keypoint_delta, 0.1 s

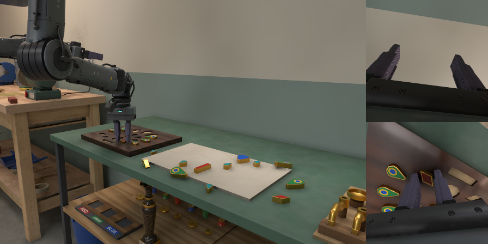R -224 286 1016, 0 100 0, -100 0 7, 28. L -419 -16 1362, 69 17 71, -71 -4 70, 94. Base. Camera 323, 0 21 98, 100 -1 0

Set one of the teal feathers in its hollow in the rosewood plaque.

R502487499501500500501500501 B500500500
